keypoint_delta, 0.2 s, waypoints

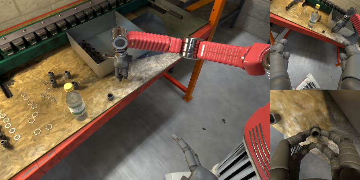R -73 758 696, 0 100 0, 10 0 99, 20, tips 18 -16 146, 18 20 146, -18 6 146, -18 -6 146. L 69 521 163, -57 49 66, 57 -33 75, 126, tips 18 74 147, 18 -74 147, -18 -74 147, -18 74 147. Camera 816, -1 79 62, 100 1 0

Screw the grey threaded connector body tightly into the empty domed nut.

R494475486502501515498501485t500505499i500492498m500492497r500507497 L500500500
